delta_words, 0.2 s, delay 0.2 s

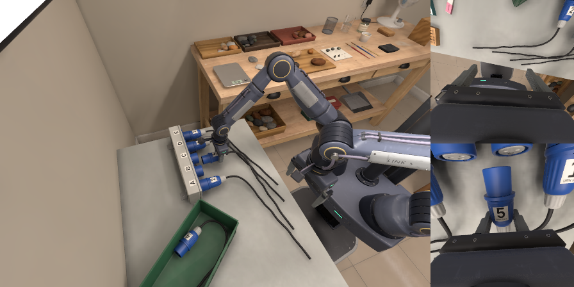R 34 859 609, 0 100 0, -34 0 94, 45. L 283 591 304, 0 100 0, -45 0 89, 110. Camera 906, 1 78 63, 100 -2 0

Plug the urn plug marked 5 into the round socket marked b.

R right 13 near 47 tipaway 0 close 14 L right 0
